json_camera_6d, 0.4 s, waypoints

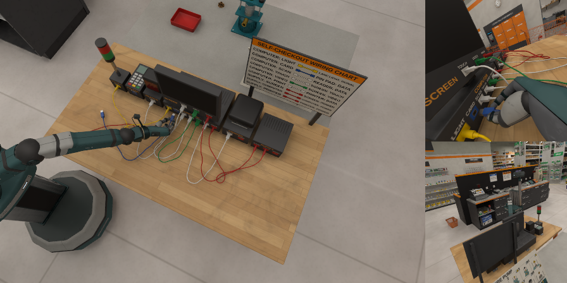R -207 -106 1309, 38 -61 69, 88 46 -8, 2, tips 12 35 125, 16 58 126, 6 45 62. Base. Camera 2088, 0 -35 -94
{"arm": {"position": [-0.207, -0.106, 1.309], "rotation": [0.274, -0.640, -0.718, 0.882, 0.464, -0.077], "gripper": 0.002, "thumb": [0.012, 0.035, 0.125], "index": [0.016, 0.058, 0.126], "middle": [0.006, 0.045, 0.062]}, "base": [0.000, 0.000, 0.000]}

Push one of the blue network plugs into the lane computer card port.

{"arm": {"position": [-0.203, -0.111, 1.314], "rotation": [0.273, -0.639, -0.719, 0.882, 0.465, -0.079], "gripper": 0.000, "thumb": [0.016, 0.046, 0.122], "index": [0.018, 0.048, 0.122], "middle": [0.006, 0.045, 0.062]}, "base": [-0.001, 0.000, 0.001]}
